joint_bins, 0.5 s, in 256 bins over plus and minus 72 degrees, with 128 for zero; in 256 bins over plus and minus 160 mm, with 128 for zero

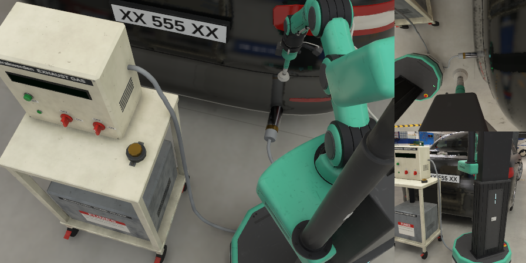R joints 23 65 6 76 1 33 -69, 526 -200 712, 1 0 -100, 71 -71 0, 40. Torso joints 702. Camera -173 496 2007, 44 -21 -87, -48 -88 -3

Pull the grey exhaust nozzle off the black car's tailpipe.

128 127 128 128 128 128 128 255 97
